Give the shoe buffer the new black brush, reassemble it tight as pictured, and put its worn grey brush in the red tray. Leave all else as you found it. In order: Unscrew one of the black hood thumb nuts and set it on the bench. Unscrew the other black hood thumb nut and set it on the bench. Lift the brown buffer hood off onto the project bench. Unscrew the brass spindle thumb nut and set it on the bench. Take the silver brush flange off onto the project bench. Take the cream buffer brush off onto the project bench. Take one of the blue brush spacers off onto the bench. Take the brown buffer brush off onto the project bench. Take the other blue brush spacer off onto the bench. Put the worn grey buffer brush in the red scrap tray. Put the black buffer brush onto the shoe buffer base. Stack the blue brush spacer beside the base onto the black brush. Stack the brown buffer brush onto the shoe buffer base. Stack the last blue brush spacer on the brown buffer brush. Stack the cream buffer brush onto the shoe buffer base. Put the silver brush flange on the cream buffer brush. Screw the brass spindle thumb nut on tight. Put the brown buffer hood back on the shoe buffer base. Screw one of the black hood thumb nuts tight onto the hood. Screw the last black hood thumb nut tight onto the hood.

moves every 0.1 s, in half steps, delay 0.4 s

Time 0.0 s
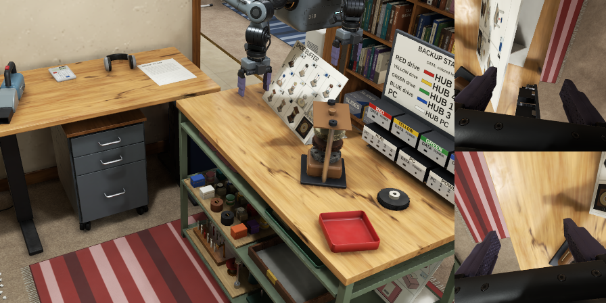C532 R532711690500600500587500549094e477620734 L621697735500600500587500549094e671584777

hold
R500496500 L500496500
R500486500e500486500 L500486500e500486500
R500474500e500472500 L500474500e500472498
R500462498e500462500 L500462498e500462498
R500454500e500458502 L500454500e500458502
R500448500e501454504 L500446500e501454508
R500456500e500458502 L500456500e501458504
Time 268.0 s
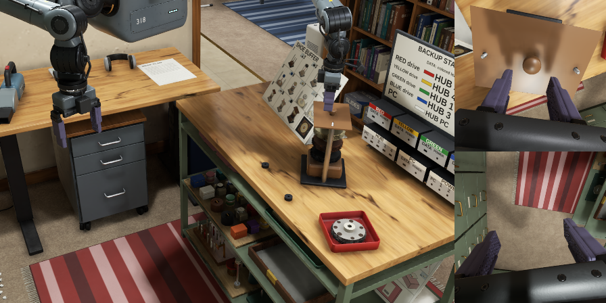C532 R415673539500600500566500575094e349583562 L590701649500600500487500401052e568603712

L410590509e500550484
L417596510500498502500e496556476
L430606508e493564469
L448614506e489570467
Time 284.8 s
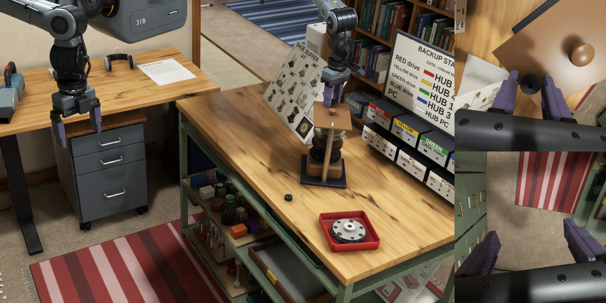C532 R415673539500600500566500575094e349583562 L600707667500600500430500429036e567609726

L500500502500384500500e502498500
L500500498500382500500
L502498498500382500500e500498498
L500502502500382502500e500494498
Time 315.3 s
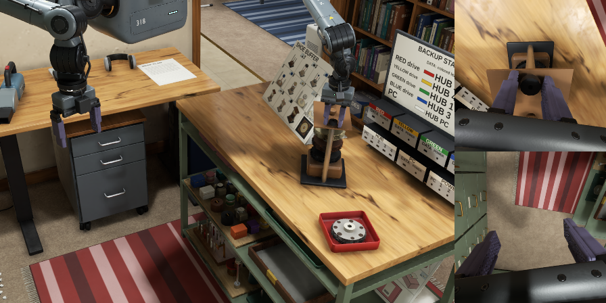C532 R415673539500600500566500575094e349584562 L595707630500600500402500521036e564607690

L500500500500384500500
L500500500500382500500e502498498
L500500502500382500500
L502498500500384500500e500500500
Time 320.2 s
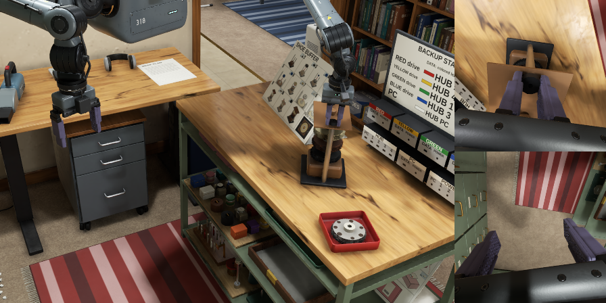C532 R415673539500600500566500575094e349584562 L595707630500600501404500527025e563603688

hold
L500500500
hold
hold
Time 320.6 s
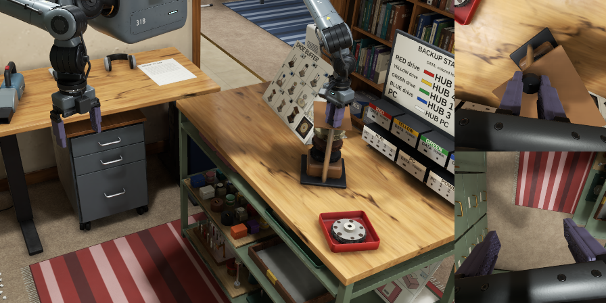C532 R415673539500600500566500575094e349584562 L595707630500600500444500583031e563601687

hold
L500500498500450500500e505520507
L500500500500400500500
L500500502500384500500
L500500500500384500500
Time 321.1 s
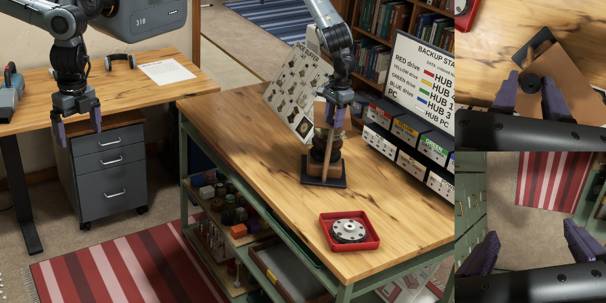C532 R415673539500600500566500575094e349584562 L596707630500600500448500586036e563601688

L500500500500382500500
L500500500500382500500
L500500500500384502500
L500500500500384502500
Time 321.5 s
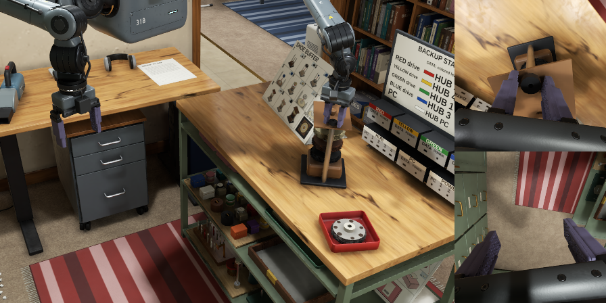C532 R415673539500600500566500575094e349583562 L595707630500600500409500542036e564606690

L500500500502382500500e498512500
Re500500500 L500500500502382500500e500498498
L500500500500384500500
L502500500500382500500e500498500
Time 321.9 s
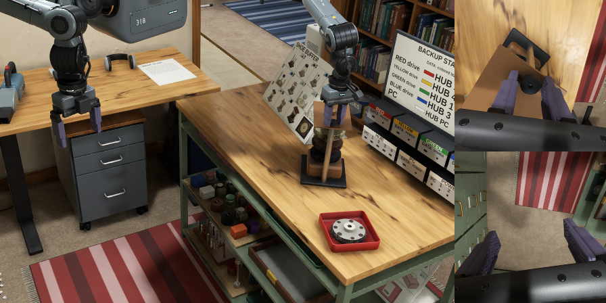C532 R415673539500600500566500575094e349583562 L595707630500600500410500456036e564612691

L498504502500382500500e502494500
L500498498500384500500
L500500500500382500500e502500500
L500500500500382500500e502492498
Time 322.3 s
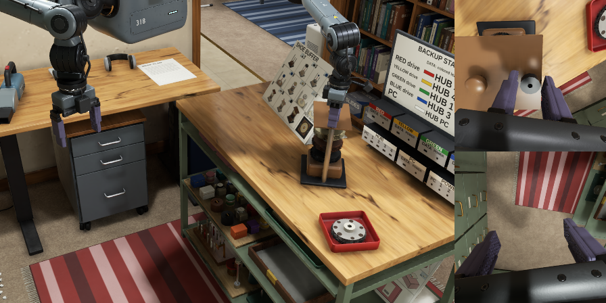C532 R415673539500600500566500575094e349583562 L596707630500600500479500402036e564614692

L500498500500384500500
L500500500500384500500e502502500
L500502502500382500500e502496498
L500498500500382500500e502498498
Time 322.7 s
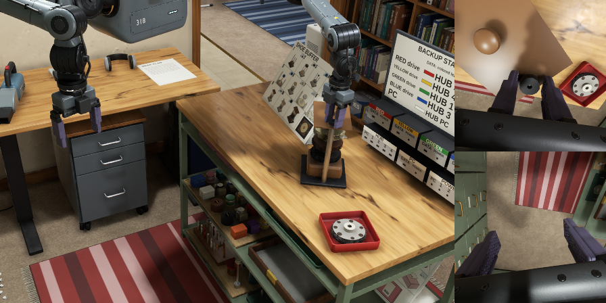C532 R415673539500600500566500575094e349584562 L595707630500600500564500423036e565614692

L500500500500382502500e499498496
L500502500500382502500
L500498500500382500500e502500500
L498502502500388500464
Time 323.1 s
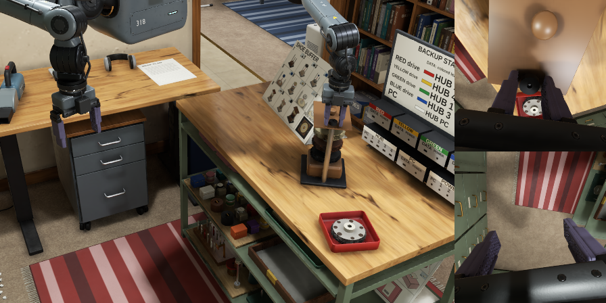C532 R415673539500600500566500575094e349584562 L596707630501600500600499501036e565613692

L500498498500408500500
L502500500500432500500
L500500500500464500500
hold
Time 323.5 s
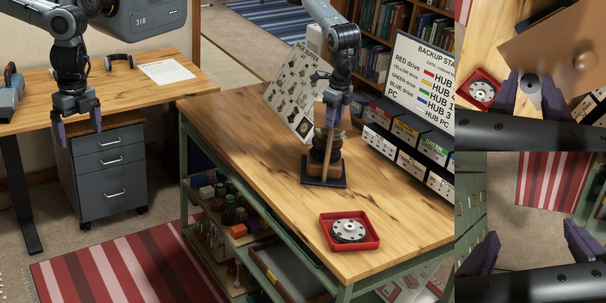C532 R415673539500600500566500575094e349584562 L595707630500600500561500579036e564614692

hold
hold
hold
hold
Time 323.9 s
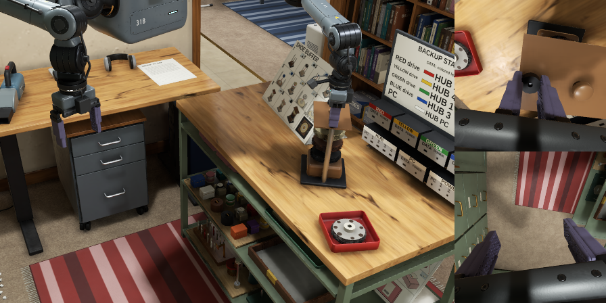C532 R415673539500600500566500575094e349584562 L595707630500600500513500599025e565616692

hold
hold
L498502500
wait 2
L498502502500550500500e502484498
L498502502500600500500
L498502502500616500500
L498502502500618500500
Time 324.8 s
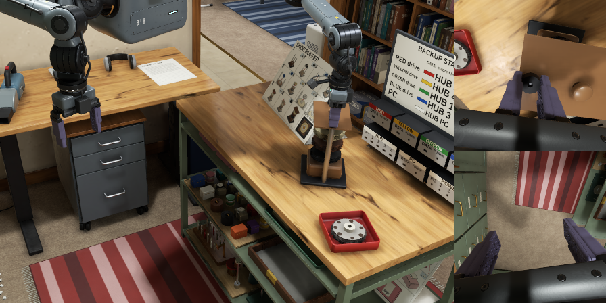C532 R415673539500600500566500575094e349584562 L595707630500600500513500599025e565616692

L500502502500620500500e495472493
L500502502500618500500
L500502502500618500500
L500502502500618500500
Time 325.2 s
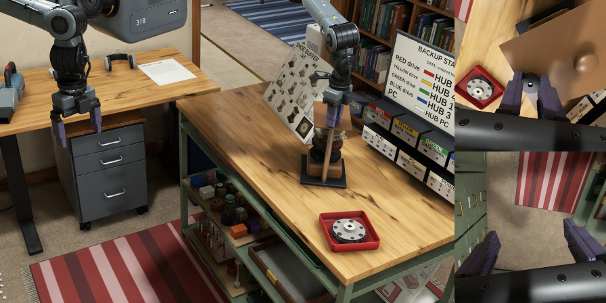C532 R415673539500600500566500575094e349584562 L595707630500600500574500567025e564613692

L501502504500618500500e495470491
L503502504500618500500e497480494
L503502504500616500500
L502502502500616500500e500498500
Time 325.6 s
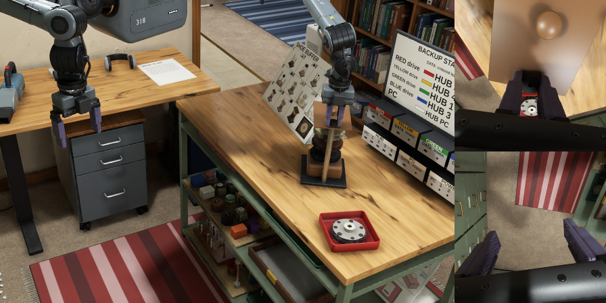C532 R415673539500600500566500575094e349583562 L595707630500600500599500483025e564607690

L502502502500618498500e500502502
L502502502500618498500e500504500
L504502501500616500500e503504504
L504502501500616500500
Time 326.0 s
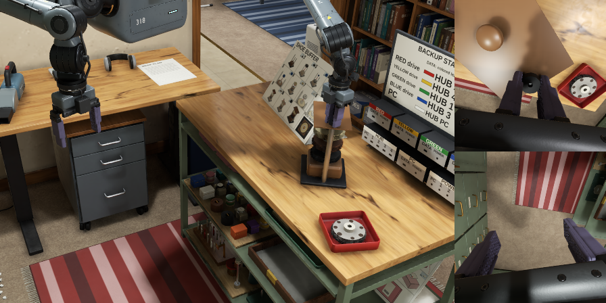C532 R415673539500600500566500575094e349583562 L595707630500600500549500413025e563603688

L504502501498618500500e500498502
L502502500498618500500e503506506
L502502500498618500500e503506506
L502502500498618500500e500504500
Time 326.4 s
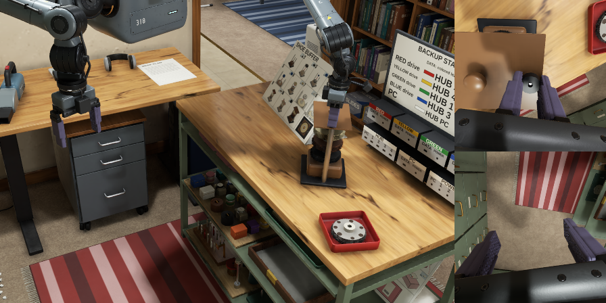C532 R415673539500600500566500575094e349584562 L595707630500600500462500407025e563603688

L502502500498618500500e500500502
L502502500498618500500e500500502
L502502500498618500500e500504500
L500502498498614500511
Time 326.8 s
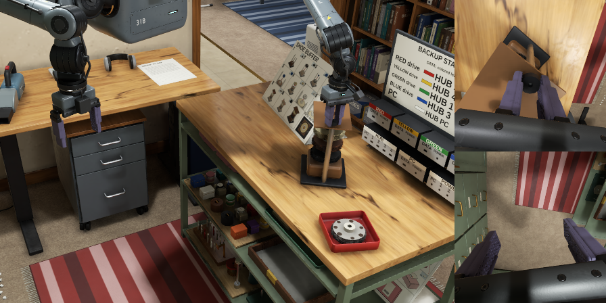C532 R415673539500600500566500575094e349584562 L595707630500600500404500472025e563603688

L500502500498592500500e500498502
L500502500500566500500
L500502500500536500500
hold
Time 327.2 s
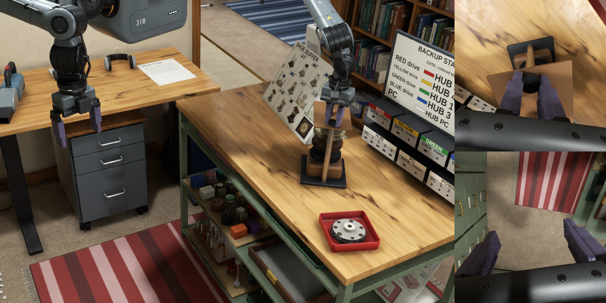C532 R415673539500600500566500575094e349584562 L595707630500600500418500557025e563603688

hold
hold
hold
hold
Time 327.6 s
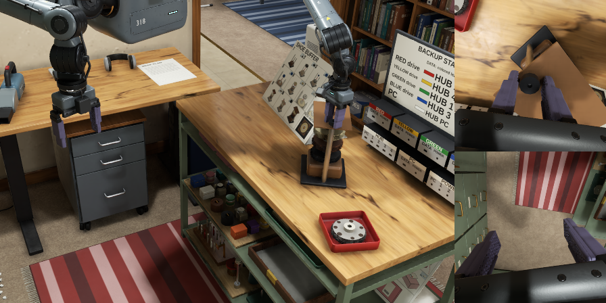C532 R415673539500600500566500575094e349584562 L595708630500600501449500586036e563602687

L500500500500450500500
L500500500500400500500
L500502500500384500500
L500500500500384500500
L500500500500382500500
L500500500500382500500
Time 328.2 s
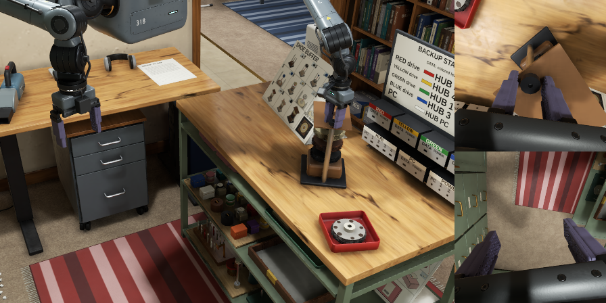C532 R415673539500600500566500575094e349584562 L595707630500600500436500577036e563603688

L500502500500382500500
L500500500500384500500
L498500500500384500500e503514504
L500500500500382500500e500504502
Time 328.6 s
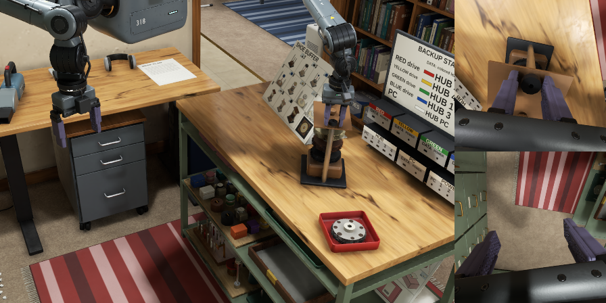C532 R415673539500600500566500575094e349584562 L595707630500600500400500499036e564609690

L500500500500382500500e502502500
L500500500500384500500e502494498
L500500500500384500500
L500500500500382500500e502500500
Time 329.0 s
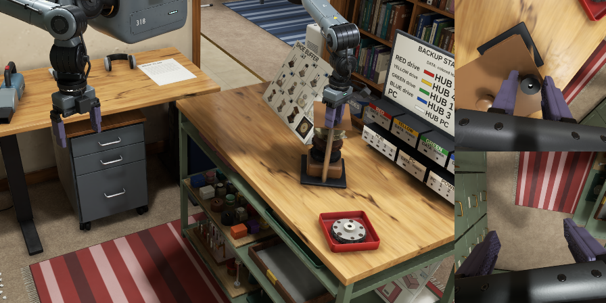C532 R415673539500600500566500575094e349584562 L595707630500600500439500421036e565614692

L500502502500382500500e502496500
L500498500500384500500e502496498
L500500500500382502500e498498498
L500502500500382502500
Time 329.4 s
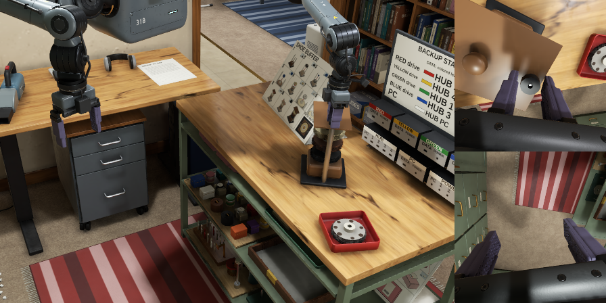C532 R415673539500600500566500575094e349583562 L595707630500600500523500403036e565614692

L500502500500382500500e502506500
L500500500500382500500e500492500
L500498500500384500500
L500498500500384500500e502500500
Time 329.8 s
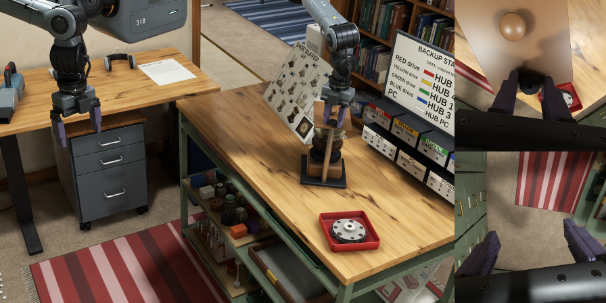C532 R415673539500600500566500575094e349583562 L595707630500600500591500458036e565613692

L500502502500382500500
L500498498500386500464e502512498
L500500500500408502500
L500500500500434500500
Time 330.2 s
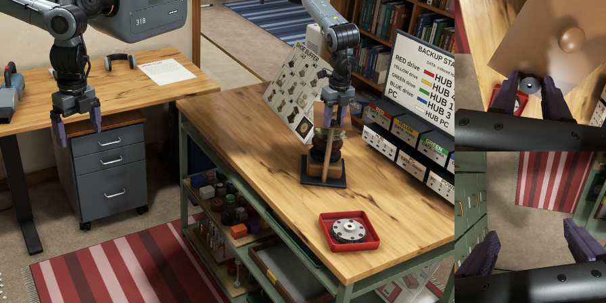C532 R415673539500600500566500575094e349583562 L595707630500600500590500545036e565614692

L500502502500464500500
hold
hold
hold
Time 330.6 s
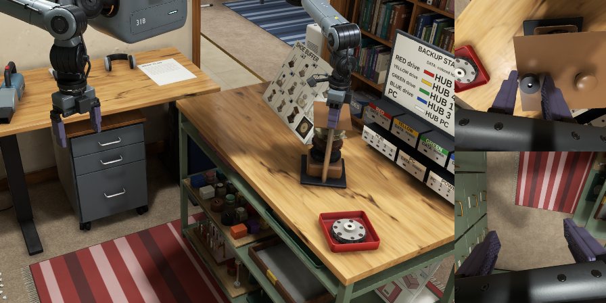C532 R415673539500600500566500575094e349584562 L595707630500600500529500596031e565616692

hold
L500502500500550500500e499480496
L500502500500600500500e499466492
L500502502500616500500
L500502502500616500500
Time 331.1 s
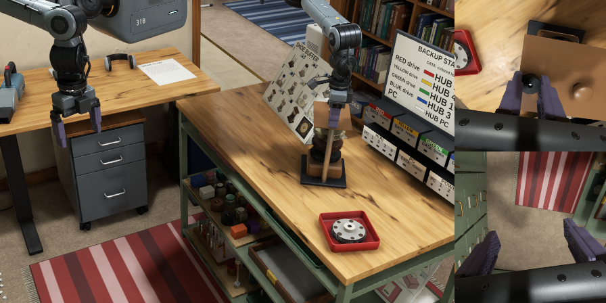C532 R415673539500600500566500575094e349584562 L595707630500600500513500599025e565617692

L500502502500618500500
L500502502500618500500
L500502502500618500500
L500502502500618500500e494474489
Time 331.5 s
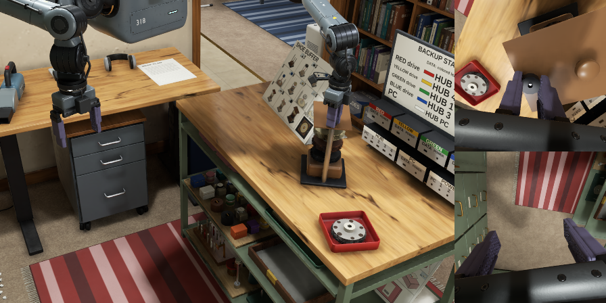C532 R415673539500600500566500575094e349584562 L595707630500600500566500575025e564612691

L500502502500618500500
L502502502500618498500
L502502502500618498500e497488494
L502502502500618498500e500500500
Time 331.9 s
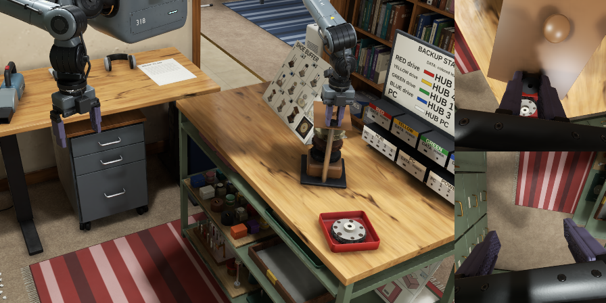C532 R415673539500600500566500575094e349584562 L595707630500600500600500495025e564608690

L502502502500616500500e503506504
L502502502500616500500e503502504
L502502502498618500500e500500502
L502502502498618500500e500498502
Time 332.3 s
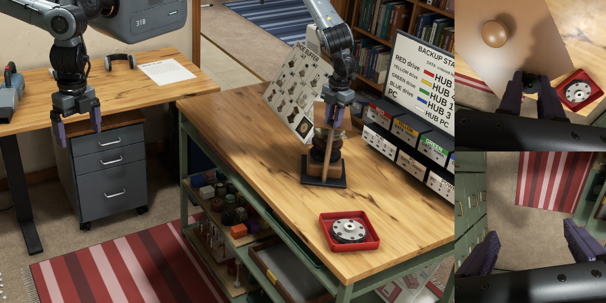C532 R415673539500600500566500575094e349584562 L595707630500600500558500418025e563603688

L502502502498618500500e503502506
L502502500498618500500e503502506
L502502500498618500500e500498502
L502502500498618500500e500502502
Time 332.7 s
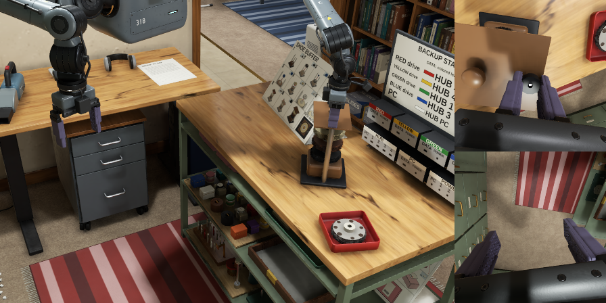C532 R415673539500600500566500575094e349584562 L595707630500600500473500404025e563603688

L502502500498618500500e503506506
L502502500498616500500e503504506
L502502500498616500500e500502500
L500502500500614500511e500500500
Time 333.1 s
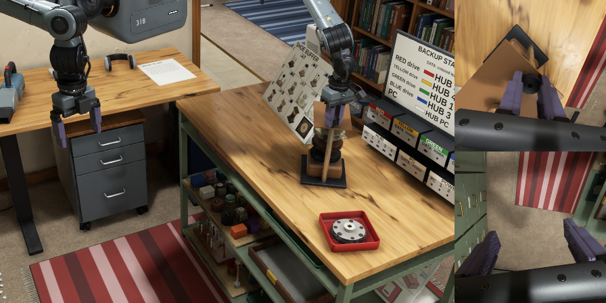C532 R415673539500600500566500575094e349584562 L595707630500600500408500462025e563603688

L500502500500594500500
L500502500500566500500
L500500500500536500500
hold
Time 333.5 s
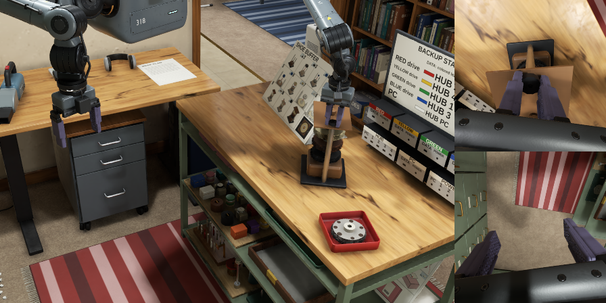C532 R415673539500600500566500575094e349584562 L595707630500600500412500548025e563603688

hold
hold
hold
hold
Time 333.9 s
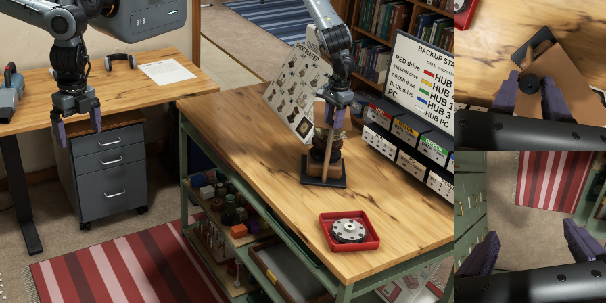C532 R415673539500600500566500575094e349584562 L595708630500600500448500586036e563602687

L500500498500450500500
L500500500500400500500e508538515
L500500502498384500500
L500502502500384500500
L500500500500382500500
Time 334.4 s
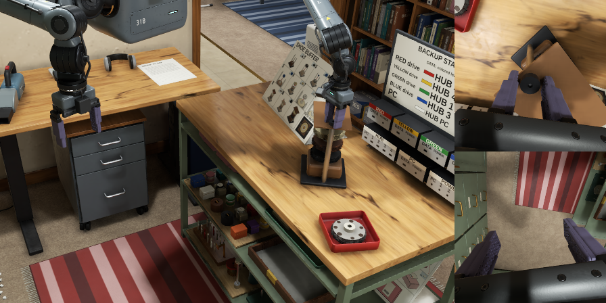C532 R415673539500600500566500575094e349584562 L595708630500600500444500583036e563601687

L500500498500382500500e501518504
L502500500500382500500
L500500498500384500500
L498500500500384500500e503516504
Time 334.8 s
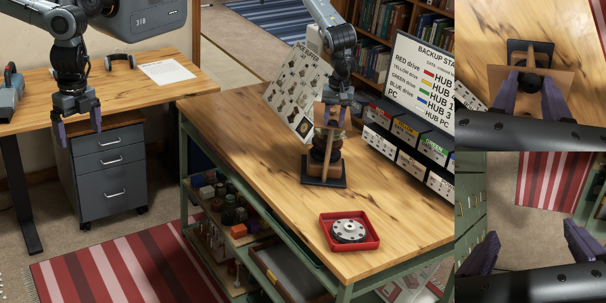C532 R415673539500600500566500575094e349584562 L595708630500600500401500510036e564609690

L500500500500382500500e500500500
L500500500500382500500
L500500500500384500500e500498500
L500502502500384500500e500492500
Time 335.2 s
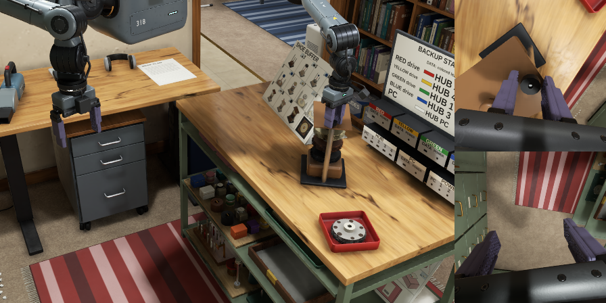C532 R415673539500600500566500575094e349584562 L595708630500600500430500428036e564613692

L502500498500382500500
L500500500500382500500e502504500
L500500502500384500500e500494502
L500498500500384500500e500496500
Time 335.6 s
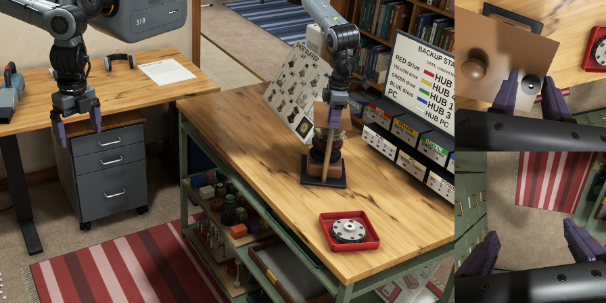C532 R415673539500600500566500575094e349584562 L595708630500600500513500401036e565614692

L500500500500382500500e500500500
L500502500500382500500e502502498
L500500500500382502500e498498498
L500498500500384500500e502500498
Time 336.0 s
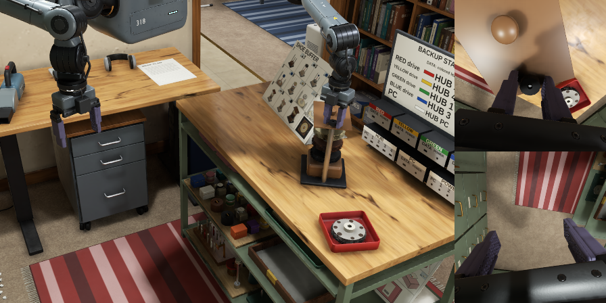C532 R415673539500600500566500575094e349584562 L595708630500600500585500448036e565614692

L500500500500384500500e502502500
L498502500500382500500e500500500
L500500500500386500464
L500498500500408500500
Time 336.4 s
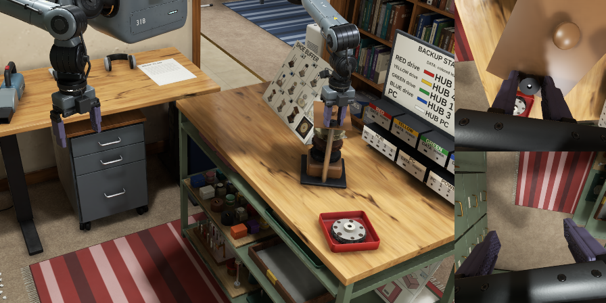C532 R415673539500600500566500575094e349584562 L596708630500600500594500534036e564614692

L500500502500434500500e502508500
L500500500500464500500
hold
hold
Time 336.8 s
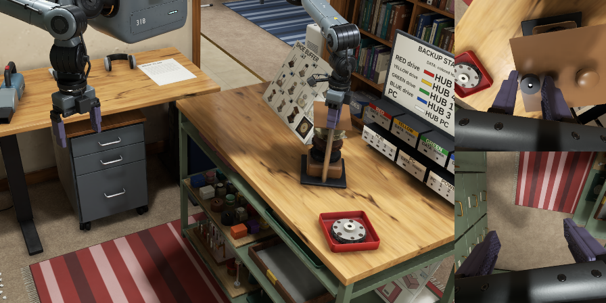C532 R415673539500600500566500575094e349584562 L595708630500600500535500594036e564615692

hold
hold
hold
L502500500500550500500
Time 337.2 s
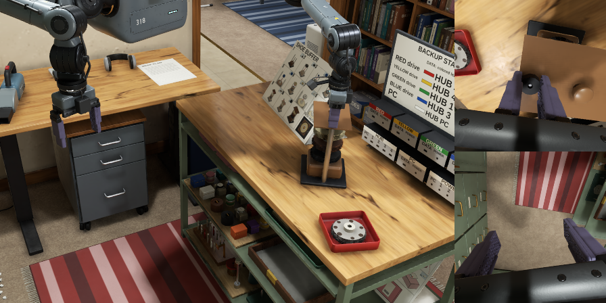C532 R415673539500600500566500575094e349584562 L595708630500600500513500599026e564616692

L502500500500598500500
L502500500500614500500e499478494
L500500502500618500500
L500500502500618500500
L500500500500616500500e497474492
L500500500500616500500
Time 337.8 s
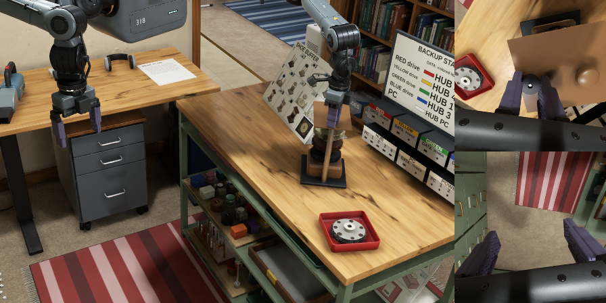C532 R415673539500600500566500575094e349584562 L595708630500600500556500583026e564614692

L500500500500618500500
L500500502500618500500
L500500502500616500500
L502500502500614500500e500494498
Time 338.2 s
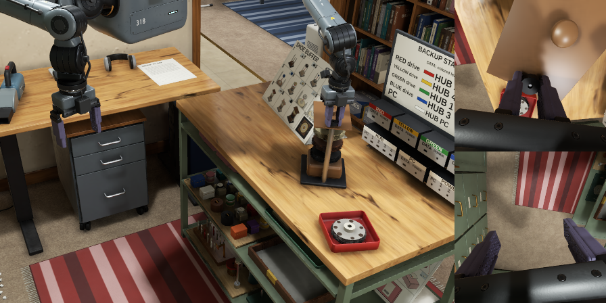C532 R415673539500600500566500575094e349584562 L595708630500600500600500508026e564609691

L500500500500616498500e500502500
L500500500500616498500e500500500
L500500500500616500500e500500498
L500500502500616500500e500498502
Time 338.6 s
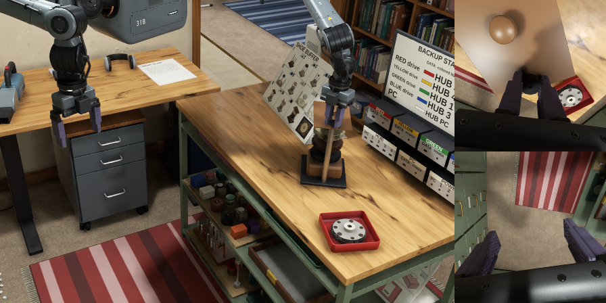C532 R415673539500600500566500575094e349584562 L595708630499600500569500427026e563604689

L500500502500616500500e500500502
L500500502500616500500e500500500
L500500502500616500500e500496500
L500500502500618500500e500500500
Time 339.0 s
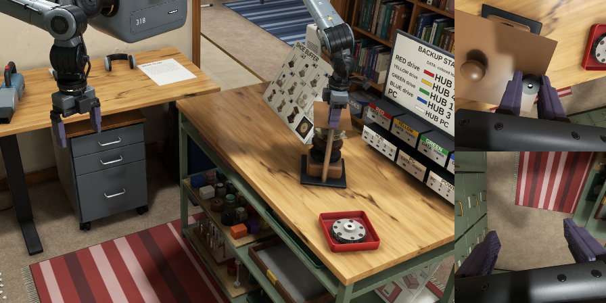C532 R415673539500600500566500575094e349584562 L595708630500600500488500401025e563605689

L500500502500620500500e500502500
L500500502500620500500e500500500
L502500500500618500500e500502498
L502500500500596500500e503504504
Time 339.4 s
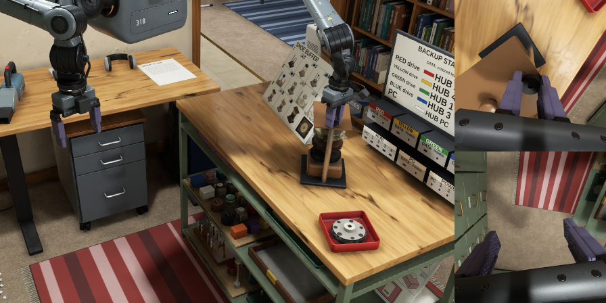C532 R415673539500600500566500575094e349584562 L595708630500600500416500445025e563604689

L500500500500568500500
L500500500500538500500e503504504
hold
hold
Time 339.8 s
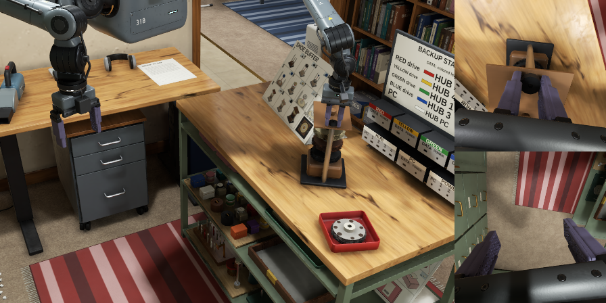C532 R415673539500600500566500575094e349584562 L595708630500600500404500527027e563605689

hold
hold
hold
L500500498
